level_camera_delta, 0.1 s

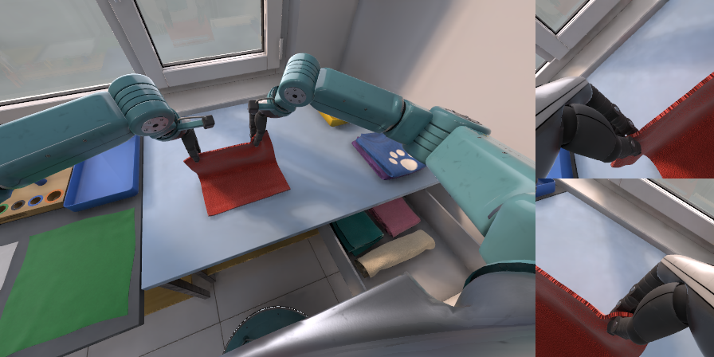R -36 381 407, -21 96 -20, -38 10 92, 0, tips 15 36 125, 19 49 125, 4 47 125. L -190 381 349, 9 99 -8, 30 -11 -95, 0, tips 13 -38 125, 21 -52 126, 4 -50 125. Base. Head -20 54. Camera 1205, 0 81 58, 100 0 0

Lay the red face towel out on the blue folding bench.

R492520522501500500500t502520493i500487494m500495498 L492519522501500500500t503480492i499515494m501506497 B500500500
